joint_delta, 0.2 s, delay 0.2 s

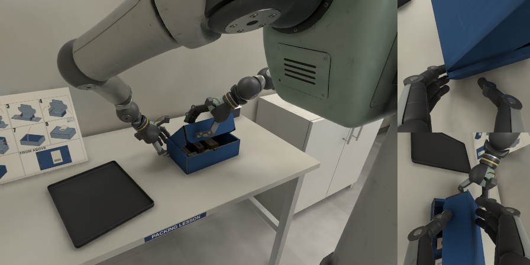R joints 33 32 -64 108 -32 -32 98, 500 67 169, 39 65 -65, 84 5 55, 45, tips 0 -32 145, 23 30 147, 0 30 147, -23 30 146. L joints 63 33 -97 60 -40 21 98, 601 146 49, 6 -57 -82, -93 26 -26, 54, tips 0 37 145, 23 -37 147, 0 -35 146, -23 -36 146. Torso joints 868. Base. Camera -190 439 577, 76 -43 -48, -48 -88 2

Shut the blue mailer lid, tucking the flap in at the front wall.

R457503451462662533348501t500500500i500500500m500500500r500500500 L500499499497500501499501t500500500i500503500m500500500r500500500 B500500500
